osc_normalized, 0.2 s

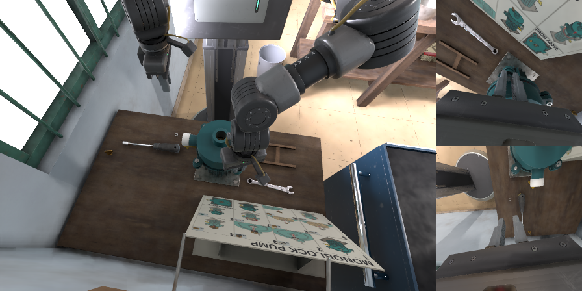R 348 -182 302, 0 0 -100, 100 0 0, 18. L 547 32 160, -1 0 -100, 26 -97 0, 12. Base. Camera 770 -37 758, -45 1 -89, -1 100 1

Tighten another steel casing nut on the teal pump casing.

[0.000, 0.000, 0.000, 0.000, 0.000, 0.000, 0.67, 0.000, 0.000, 0.000, 0.000, 0.001, -0.013, 1.00, 0.000, 0.000, 0.000]
